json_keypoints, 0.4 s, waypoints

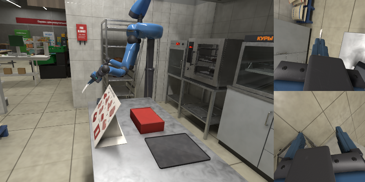R 555 -87 944, 47 1 -88, 88 2 47, 80. L 412 651 1011, 76 -14 -64, -65 -29 -70, 0. Base. Camera -184 2030 1398, 10 -95 -30, -99 -12 4
{"right": {"points": [498.8, -88.1, 1049.5, 510.8, -87.6, 919.9, 599.5, -85.5, 967.1]}, "left": {"points": [320.8, 668.4, 1087.4, 405.0, 648.3, 1003.7, 418.2, 654.2, 1018.0]}, "base": [0.0, 0.0, 0.000]}

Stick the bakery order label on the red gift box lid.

{"right": {"points": [497.6, -88.7, 1050.0, 509.8, -88.0, 920.5, 598.4, -86.0, 967.8]}, "left": {"points": [319.8, 668.0, 1088.0, 404.2, 648.0, 1004.5, 417.2, 653.8, 1018.5]}, "base": [-117.4, -28.2, 0.004]}
